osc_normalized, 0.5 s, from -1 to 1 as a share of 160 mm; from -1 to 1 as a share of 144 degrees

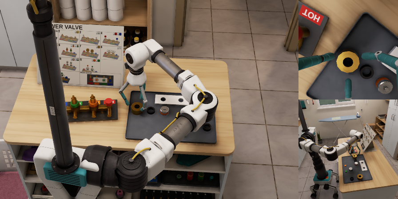R 575 -94 55, 0 0 -100, 25 -97 0, 67, tips 0 -40 199, 35 20 199, -35 20 199. Base. Camera -690 -415 1495, 66 14 -74, 21 -98 1

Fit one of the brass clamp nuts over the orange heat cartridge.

[-0.001, 0.005, -0.114, 0.000, 0.000, 0.000, 0.23, 0.000, 0.000, 0.000, 0.000, 0.000, 0.000, 0.000, 0.000, 0.000, 0.000, 0.000, 0.000]
